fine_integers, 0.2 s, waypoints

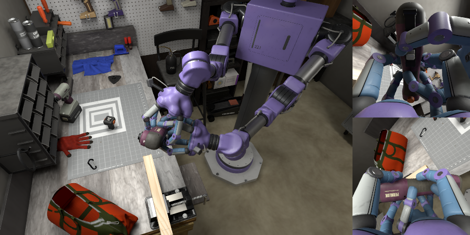R 852 -184 320, 46 -26 -85, -71 47 -53, 68, tips 0 -44 177, 35 -4 175, -8 44 177, -53 7 177. L 828 -187 298, 33 -94 8, 19 15 97, 63, tips 0 44 177, 39 -6 176, 6 -39 176, -37 6 176. Camera 1254 137 948, -58 -35 -74, -53 85 1
85199,-18411,31990,-13219,24276,-6756,6843,0,-4358,17651,3518,-434,17541,-765,4444,17684,-5295,674,17675,82786,-18737,29770,14315,4188,814,6328,0,4414,17714,3888,-560,17640,563,-3874,17635,-3742,589,17607

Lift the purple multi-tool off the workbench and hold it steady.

85174,-18499,32184,-13161,24193,-6825,5463,0,-4158,17551,3218,-134,17441,-465,4044,17584,-4895,374,17575,82713,-18665,29750,14310,4226,778,4856,0,1874,16565,388,540,15840,-437,-473,15835,-545,-416,15911
